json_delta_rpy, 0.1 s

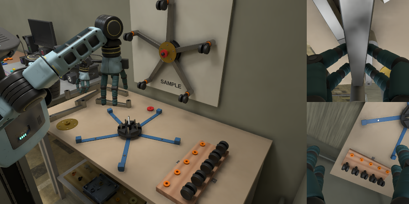R 474 35 398, 0 0 -100, 0 100 0, 112, tips 19 -66 131, 19 66 131, -19 66 131, -19 -66 131. L 21 628 111, -16 -20 -97, 79 -61 -1, 19, tips 19 17 130, 19 -18 131, -19 -17 131, -19 17 131. Base. Camera 711 -611 715, -14 87 -46, 99 15 -1

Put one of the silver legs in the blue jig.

{"left": {"position": {"x": 17.7, "y": -15.8, "z": 2.5}, "rotation": {"roll": 0.1, "pitch": 0.1, "yaw": -1.8}, "grip": 0.04}}
